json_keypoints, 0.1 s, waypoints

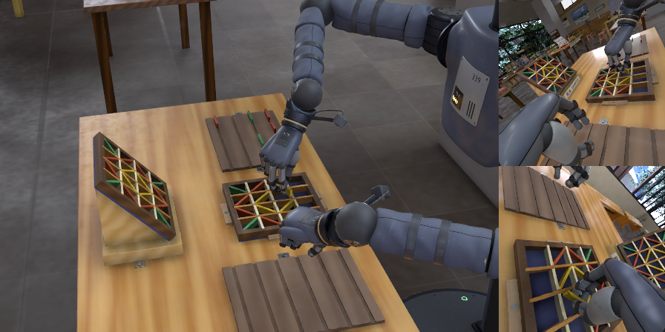R 515 -80 44, 8 -4 -100, 72 70 2, 1, tips 15 38 124, 24 53 125, 6 54 125, -10 43 56, -22 42 51. L 541 203 93, -1 -34 -94, -58 77 -27, 24, tips 15 -27 124, 24 -66 125, 6 -66 126, -10 -40 66, -21 -39 60. Base. Camera 832 1222 929, -16 -84 -53, -98 20 -3
{"right": {"points": [506.0, -75.3, 163.6, 507.6, -87.7, 43.8, 522.5, -73.2, 44.3], "thumb": [15.2, 37.9, 123.8], "index": [24.2, 53.5, 125.2], "middle": [6.0, 53.9, 125.0], "ring": [-9.7, 43.2, 55.7], "little": [-21.8, 41.6, 50.9]}, "left": {"points": [541.9, 243.1, 205.8, 528.5, 219.4, 86.9, 553.8, 185.7, 98.8], "thumb": [15.1, -27.2, 124.3], "index": [23.8, -66.0, 125.0], "middle": [6.5, -66.1, 125.7], "ring": [-9.7, -40.0, 65.7], "little": [-21.4, -39.2, 59.7]}, "base": [0.0, 0.0, 0.000]}

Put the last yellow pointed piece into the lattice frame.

{"right": {"points": [503.7, -71.2, 155.2, 508.3, -85.4, 35.8, 522.7, -71.6, 36.3], "thumb": [17.1, 54.2, 117.8], "index": [22.0, 45.0, 121.7], "middle": [5.7, 45.5, 120.5], "ring": [-9.8, 43.4, 55.5], "little": [-21.1, 40.8, 51.6]}, "left": {"points": [541.4, 242.6, 205.1, 527.8, 219.3, 86.2, 552.8, 185.4, 98.0], "thumb": [15.0, -27.7, 124.2], "index": [23.8, -66.1, 125.0], "middle": [6.5, -65.9, 125.8], "ring": [-9.7, -39.9, 65.7], "little": [-21.2, -39.3, 59.8]}}
